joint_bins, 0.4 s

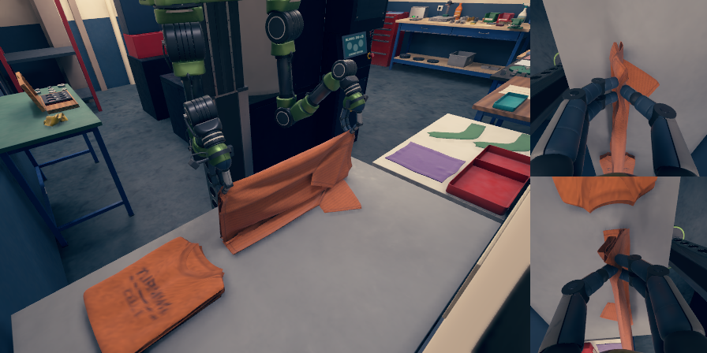R joints 23 -2 143 13 -102 167, 400 -330 253, -1 0 -100, -100 5 1, 0, tips 0 -8 145, 12 3 146, -12 3 146. L joints 15 -2 142 13 -102 168, 416 282 253, 0 -1 -100, 100 -9 0, 1, tips 0 10 146, 12 -8 146, -12 -7 146. Torso joints 672. Base. Camera 1000 -645 762, -64 51 -58, 64 77 -3

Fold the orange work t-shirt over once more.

127 145 134 126 103 136 0 128 128 128 128 128 128 128 128 128 128 135 131 130 118 127 0 128 128 128 128 128 128 128 128 128 128 128 128 128
